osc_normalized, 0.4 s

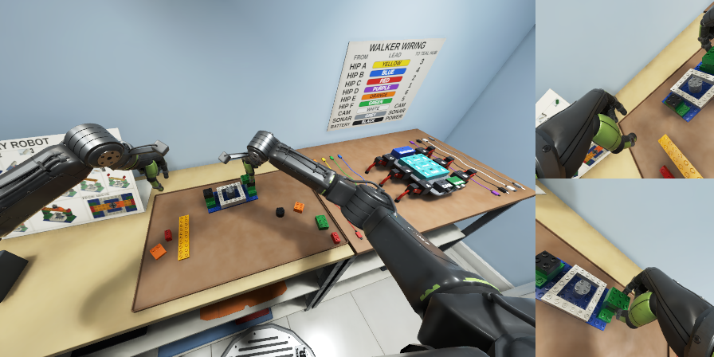R 607 1 91, 1 1 -100, 97 24 1, 14, tips 15 27 124, 15 67 125, 7 45 63, -10 43 56, -22 42 51. L 535 265 165, 0 0 -100, -100 -1 0, 25, tips 15 -19 124, 15 -74 125, 6 -44 74, -10 -40 66, -21 -39 60. Base. Camera 106 -8 546, 72 -9 -68, -12 -99 0

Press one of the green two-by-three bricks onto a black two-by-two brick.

[0.000, 0.003, -0.028, 0.000, 0.000, 0.000, 1.00, 0.000, 0.000, 0.000, 0.000, 0.000, 0.000, 0.000, 0.000, 0.000, 0.000, 0.000, 0.000, 0.000, 0.000, 0.000, 0.000, 0.000, 0.000, 0.000, 0.000, 0.000, 0.49, 0.000, 0.000, 0.000, 0.000, 0.000, 0.000, 0.000, 0.000, 0.000, 0.000, 0.000, 0.000, 0.000, 0.000, 0.000, 0.000, 0.000, 0.000]
